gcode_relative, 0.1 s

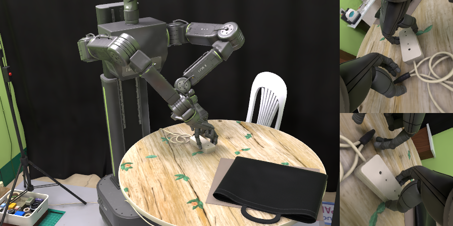R 545 62 750, 37 -8 -92, 3 100 -7, 41, tips 13 13 104, 20 66 105, 5 66 106, -9 36 47, -19 35 42. L 421 99 752, -9 -4 -100, -91 -41 10, 32, tips 12 -17 105, 21 -62 106, 5 -62 106, -9 -34 51, -19 -33 46. Camera 1682 -708 1530, -80 43 -42, 49 87 -4

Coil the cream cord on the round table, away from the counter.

T1 G91 G1 X0.0 Y0.0 Z0.0 A0.0 B0.0 C0.0 S26.2
T2 G91 G1 X-2.5 Y1.0 Z13.5 A0.0 B0.0 C0.0 S35.5
T2 M100 (ring) 0.0 1.0 2.1
